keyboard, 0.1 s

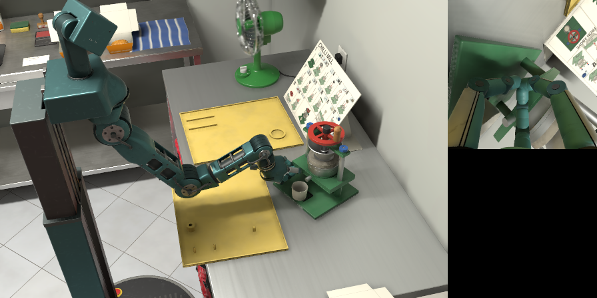R 199 1295 1408, 69 56 47, 47 -83 31, 0, tips 0 -10 148, 2 1 147, -7 4 144. Base. Camera 1356, -3 64 77, 100 4 0

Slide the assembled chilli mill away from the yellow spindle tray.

> d2 w1 z11 thumb 0 -4 3 index 4 2 6 middle -4 3 5
